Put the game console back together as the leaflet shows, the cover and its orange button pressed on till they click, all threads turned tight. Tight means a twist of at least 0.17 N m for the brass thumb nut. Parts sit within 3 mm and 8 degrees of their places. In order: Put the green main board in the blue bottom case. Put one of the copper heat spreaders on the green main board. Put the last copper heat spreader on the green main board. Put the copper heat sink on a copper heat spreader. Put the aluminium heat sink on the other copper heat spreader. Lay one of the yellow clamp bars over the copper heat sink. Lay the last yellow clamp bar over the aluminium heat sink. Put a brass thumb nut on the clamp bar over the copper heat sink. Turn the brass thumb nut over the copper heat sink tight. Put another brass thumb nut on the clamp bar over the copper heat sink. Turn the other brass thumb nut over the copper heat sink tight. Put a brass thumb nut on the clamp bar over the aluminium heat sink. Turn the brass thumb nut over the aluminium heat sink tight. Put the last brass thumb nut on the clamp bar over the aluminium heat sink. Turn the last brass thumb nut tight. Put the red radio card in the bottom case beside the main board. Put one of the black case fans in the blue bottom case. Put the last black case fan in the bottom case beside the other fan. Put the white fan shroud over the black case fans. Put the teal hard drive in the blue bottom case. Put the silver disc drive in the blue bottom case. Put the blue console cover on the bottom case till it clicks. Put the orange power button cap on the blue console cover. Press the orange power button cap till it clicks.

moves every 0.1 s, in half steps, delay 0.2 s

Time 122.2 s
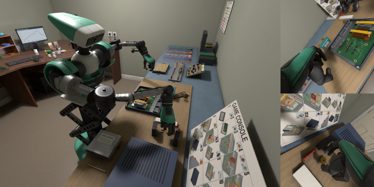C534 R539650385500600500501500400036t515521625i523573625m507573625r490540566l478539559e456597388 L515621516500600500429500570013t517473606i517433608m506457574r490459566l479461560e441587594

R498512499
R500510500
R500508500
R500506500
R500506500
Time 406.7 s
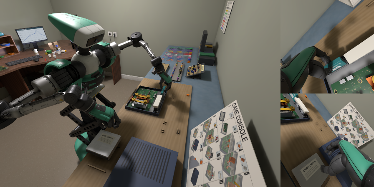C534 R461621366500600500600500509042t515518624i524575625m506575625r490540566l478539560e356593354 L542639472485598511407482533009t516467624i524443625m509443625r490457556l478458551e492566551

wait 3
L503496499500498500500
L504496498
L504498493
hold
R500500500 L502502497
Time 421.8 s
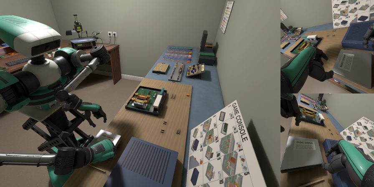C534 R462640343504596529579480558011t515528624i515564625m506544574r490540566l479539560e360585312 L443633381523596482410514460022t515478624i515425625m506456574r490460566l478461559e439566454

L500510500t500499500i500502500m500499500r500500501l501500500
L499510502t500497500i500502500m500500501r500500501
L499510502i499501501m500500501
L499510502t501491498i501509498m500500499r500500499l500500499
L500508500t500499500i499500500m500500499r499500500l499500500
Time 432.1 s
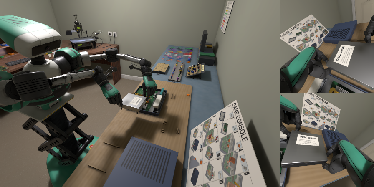C534 R468624410527596497559481422010t513528624i515563625m507545562r490543556l478541551e403562357 L506625425483596476458515590005t513466624i515437625m507455562r490457556l478458551e444586515

B499537500
B499545500
B499551500
B499555500
B499557500
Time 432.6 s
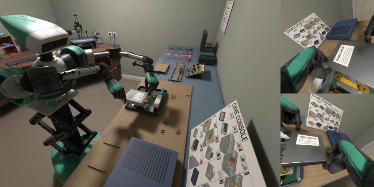C534 R473624425527596497559481422010t513528624i515563625m507545562r490543556l478541551e408562372 L511625440483596476458515590005t513466624i515437625m507455562r490457556l478458551e449586530

L493496496 B498558500
B498558500
B499556500
B499551501
B499544500
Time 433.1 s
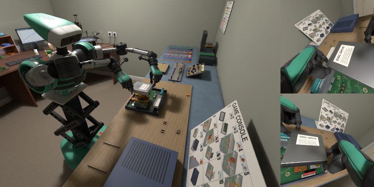C534 R482624454527596497559481422010t513528624i515563625m507545562r490543556l478541551e418562400 L520625468483595476458515590005t513466624i515437625m507455562r490457556l478458551e459586558

B499537500
B499528500
B499518500
B500508500
hold
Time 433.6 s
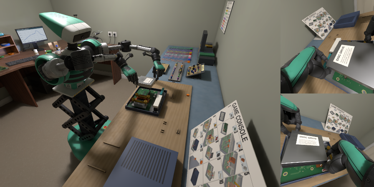C534 R489624475527596496559480422010t513528624i515563625m507545562r490543556l478541551e425562421 L528625490483595476458515590005t513466624i515437625m507455562r490457556l478458551e466586579

hold
hold
hold
hold
hold
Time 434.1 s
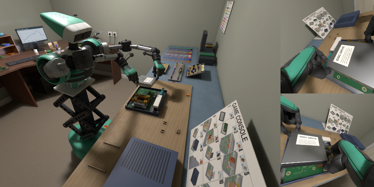C534 R490624476527596497559481422010t513528624i515563625m507545562r490543556l478541551e425562423 L528625491483596476458515590005t513466624i515437625m507455562r490457556l478458551e466586581

hold
R507506500 L495506492
R511518502 L497520494
R512532503 L495534492
R510540503 L491542492499500502500
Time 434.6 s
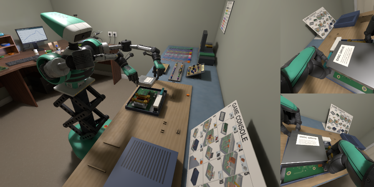C534 R490624476527596497559481422010t513528624i515563625m507545562r490543556l478541551e426562423 L528625491483595476458515590005t513466624i515437625m507455562r490457556l478458551e466586581

R506538501 L488540493
R505528503 L488530493
R505514503 L489514491
hold
hold
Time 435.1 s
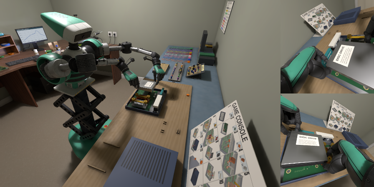C534 R491634476527596497559481422010t512528624i515563625m507545562r490543556l478541551e428567424 L529635491483595476457515589005t512466624i515437625m507455562r490457556l478458551e466590581

hold
R508500502503496499500 L489502496502498501500
R511504502504494500500e498496496 L487508499503496502500
R512510500504492500500 L487514499504496505500
R510512499505492499500 L487516495504496505500
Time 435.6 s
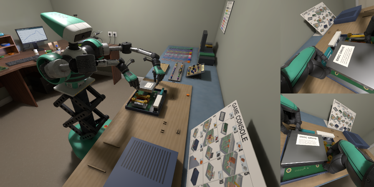C534 R491636476526596498560482422010t512528624i515563625m507545562r490543556l478541551e428568424 L529637491483596476456514589005t512466624i515437625m507455562r490457556l478458551e466590581

R507518500 L486520492
R508516502503496499500 L487520490
R507514504 L487518490
R507508504 L487510490
R507502504 L487504490
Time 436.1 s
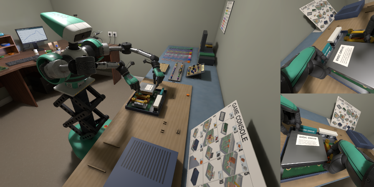C534 R492641475525597501563485424010t512528624i515563625m507545562r490543556l478541551e427569422 L529642492483596479453511587005t512466624i515437625m507455562r490457556l478458551e466591581

hold
hold
hold
R507500504502498497500 L486502492
R507506504 L486506492502500501500
R507508504 L486510489
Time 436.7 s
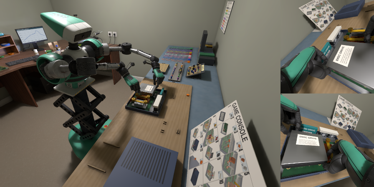C534 R492643475525597501563485424010t512528624i515563625m507545562r490543556l478541551e428571422 L529643492483596478453511587005t512466624i515437625m507455562r490457556l478458551e466592581

R507506504 L487508490
R506502506 L487506490
hold
hold
hold
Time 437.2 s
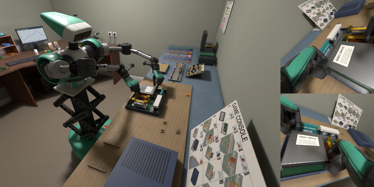C534 R492645475526597502564485424010t512528624i515563625m507545562r490543556l478541551e428572421 L528646492483596479452510587005t512466623i515437625m507455562r490457556l478458551e466593581

R507496504 L487500490
R507498504
R507498504 L487502490
R509498505 L487502490
hold
hold
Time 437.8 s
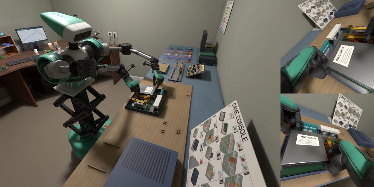C534 R492646475525597502564485424011t512528624i515563625m507545562r490543556l478541551e428573422 L528646492483596479452510587005t512466623i515437625m507455562r490457556l478458551e466593581

hold
R504494505t502509498i501493498 L491498492t505493498i501507498
R501494503t500501500i500499500 L494498494t499500500i500501500e502494497
R497494501t500499500i500501500 L498498496t500501500i500499500
R497494498t500499500i500501500 L499498497t501501500i500498500
R498490499501500498500i500501500 L500494500t501501500i500498500
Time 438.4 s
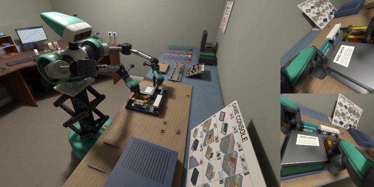C534 R491646475526597502564485424012t512527624i515564625m507545562r490543556l478541551e428573421 L528647492483596479452510587007t511468624i515436625m507455562r490457556l478458551e466593580

R498486499 L500486500t501501500
R498474499e496482500 L500472500
R498464499t500498500i500502500 L500462500t501502500i500499500
R498454499t501495500i500505500m500499504r500499502l500499502 L497452501t502508500i500496500m500501504r500502503l500501503
R500450496t502496500i500505500m500499506r500498506l500499503 L495450501500496500500t503508500i500496500m500501506r500501503
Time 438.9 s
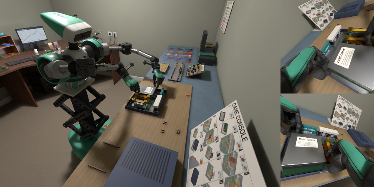C534 R491643475527596503564485424013t512526624i515565625m507545562r490543556l478541551e427571420 L529644492482596479453510587010t511470624i515434625m507455562r490457556l478458551e466592580

R510444478500494500500t503498500i500504500m499500507r500499504 L485448505500474500500i500497500m500500506r500502506l501502506
R520448458500486500500m499500506r501497504l501498503e470472457 L471452510500450500500m500500506r500501503
R530466437501468498500m500500502r501498504l501498503e455480431 L461466512498438499500m500500506r500500502l500500503
R538484425501452498500m500500502l501499503 L454480510498436499500m500500502r500500502l500500502
R542498418503438499500m500500502r500500502 L454494508497434501500t500500501m499500502
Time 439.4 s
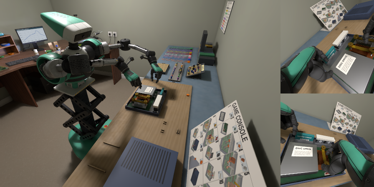C534 R494630469527596505569484429020t515522624i515571625m506544571r490540562l478539555e423565415 L525631493488596476433510574020t514478624i515429625m507456571r490459562l479461557e463585587

R542502418503432499500m500500503r499500502l500500502 L456498507497432501500r500500502e486498520
R540502424501434498500 L461500507498434499500r500500502l501500501e497504505
R534500434501438498500m500500502r500501501e455510457 L464498509498438499500m500500501
R531500439503442499500r500501501l500501501e470500476 L467498508500442500500
R531496444504448498500 L470498508500448500500r500501501
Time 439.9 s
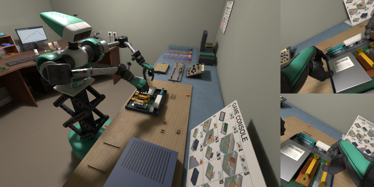C534 R504629450520596519596485476020t515522624i515571625m506544573r490539565l478538559e407568394 L514629495505596472404512524020t514478625i515429625m506457574r490459565l479461559e458580595

R530496446504454498500 L471498506500454500500
R529500447503458499500 L471502506500456500500
R535500441501458498500e520584498 L465500507502458501500
R540500428501456498500 L453502512502460501500
R539502423503462499500 L446502512502468501500e514490473
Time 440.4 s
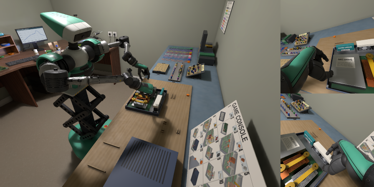C534 R511628437511596527598485514020t515522624i515571625m506543574r490540566l478539560e404574390 L507629497516595475402513485020t514478625i515429625m506457574r490460566l479461559e461579590

R536498431501476498500 L449500512502482501500e505478484
R531500439 L461500512
R526498452 L479500508
R519500465 L494502503
hold
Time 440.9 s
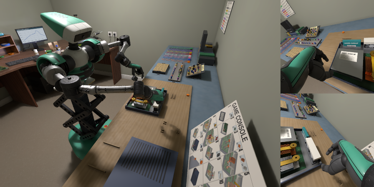C534 R521628419503595530591484539020t515522624i515571625m506543574r490540566l478539560e414587398 L496629500522595479408514464020t514478625i515429625m506457574r490460566l479461559e463577586

hold
hold
hold
hold
hold
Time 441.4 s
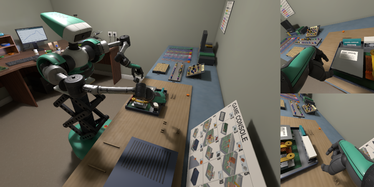C534 R523629415504595529591484539020t515522624i515571625m506543574r490540566l478539560e418588401 L495629501521596480408513464020t514478625i515429625m506457574r490460566l479461559e463577586

hold
L499500502
R500498500
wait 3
B501497500
B503491500
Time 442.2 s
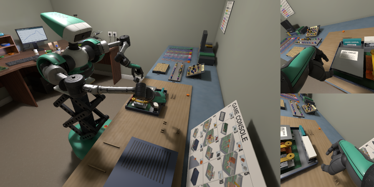C534 R523628415504596529591484539020t515522624i515571625m506543574r490540566l478539560e418588402 L495629501521596480408513464020t514478625i515429625m506457574r490460566l479461559e463577586

B505483500
B507475500
B509467500
B511460500
B513454500
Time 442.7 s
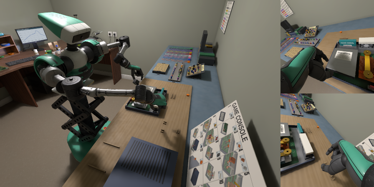C534 R523628407504596529591485539020t515522624i515571625m506543574r490540566l478539560e417588395 L494629493521596480408513464020t514478625i515429625m506457574r490460566l479461559e463577579

B515448500
B517443500
B518438500
B519434500
B519431500
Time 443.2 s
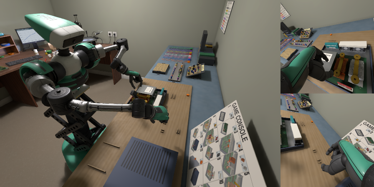C534 R521628379504596529591485539020t515522624i515571625m506543574r490540566l478539560e416588369 L492629465521596480408513464020t514478625i515429625m506457574r490460566l479461559e461577554

B520430500
B520429500
B521429500
B520430500
B520432499
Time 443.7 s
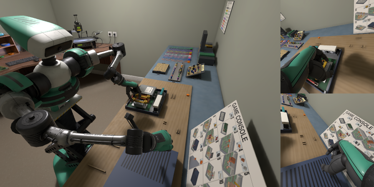C534 R518628341504596529591485539020t515522624i515571625m506543574r490540566l478539560e413588332 L490629427521596480408513464020t514478625i515429625m506457574r490460566l479461559e458577516

B519434499
B518438500
B516443500
B515448500
L500498504500500500500 B513454500
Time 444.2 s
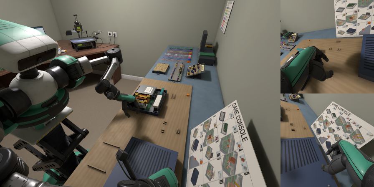C534 R516629305504595529591484538020t515522624i515571625m506543574r490540566l478539560e410588295 L487629391521596480408513464020t514478625i515429625m506457574r490460566l479461559e456577480

B511460500
B509468500
B507475500
B505483500
R501498505500500500500 B503491500
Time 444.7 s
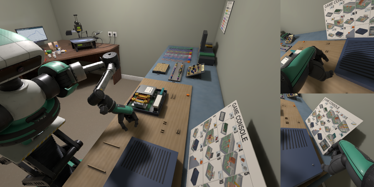C534 R514629283504595530591484538020t515522624i515571625m506543574r490540566l478539560e409588271 L486629369521596481408513464020t514478625i515429625m506457574r490460566l479461559e454577456

R500498504
hold
hold
hold
L499500497
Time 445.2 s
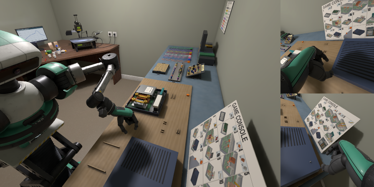C534 R514628280504595530591484538020t515522624i515571625m506543574r490540566l478539560e408588267 L486629366521596480408513464020t514478625i515429625m506457574r490460566l479461559e454577451

hold
hold
R499500502 L501500503
R499506506499500502500 L506504510501498498500
R499514509498500503500 L509508517501496498500
